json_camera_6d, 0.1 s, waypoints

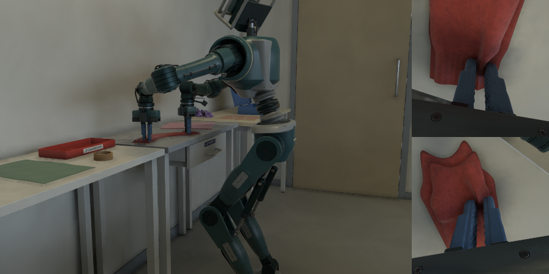R -87 -30 1833, 1 99 15, 39 14 -91, 10. L -253 6 1620, 0 99 16, 98 3 -20, 12. Base. Camera 1048, 0 -99 -15
{"right": {"position": [-0.087, -0.030, 1.833], "rotation": [0.921, -0.068, 0.384, 0.390, 0.136, -0.911], "gripper": 0.010}, "left": {"position": [-0.253, 0.006, 1.620], "rotation": [0.200, -0.158, 0.967, 0.980, 0.032, -0.198], "gripper": 0.012}, "base": [0.000, 0.000, 0.000]}

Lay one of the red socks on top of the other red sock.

{"right": {"position": [-0.087, -0.032, 1.833], "rotation": [0.923, -0.063, 0.380, 0.385, 0.137, -0.913], "gripper": 0.030}, "left": {"position": [-0.253, 0.004, 1.619], "rotation": [0.199, -0.158, 0.967, 0.980, 0.032, -0.196], "gripper": 0.030}, "base": [0.000, 0.000, 0.000]}
